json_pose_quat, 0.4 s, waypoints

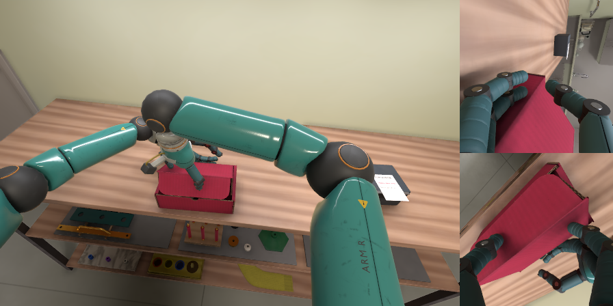R 539 11 133, 24 -2 -97, 60 79 14, 84, tips 0 -52 145, 12 48 147, -12 51 147. L 659 -51 79, -1 -93 -37, -6 -37 93, 22, tips 0 20 146, 12 -19 146, -12 -19 147. Base. Camera 174 -112 578, 71 2 -70, 8 -99 6
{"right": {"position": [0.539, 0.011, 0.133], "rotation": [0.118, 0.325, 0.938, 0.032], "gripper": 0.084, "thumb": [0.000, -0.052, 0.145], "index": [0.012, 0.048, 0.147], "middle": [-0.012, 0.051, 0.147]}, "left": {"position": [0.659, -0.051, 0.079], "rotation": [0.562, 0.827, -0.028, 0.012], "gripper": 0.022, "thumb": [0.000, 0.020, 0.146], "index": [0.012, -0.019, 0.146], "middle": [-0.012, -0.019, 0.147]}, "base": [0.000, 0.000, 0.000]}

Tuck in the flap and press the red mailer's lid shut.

{"right": {"position": [0.526, 0.006, 0.191], "rotation": [0.123, 0.317, 0.940, 0.028], "index": [0.012, 0.050, 0.146]}, "left": {"position": [0.663, -0.046, 0.081], "rotation": [0.558, 0.829, -0.024, 0.015], "index": [0.012, -0.019, 0.147], "middle": [-0.012, -0.019, 0.146]}}
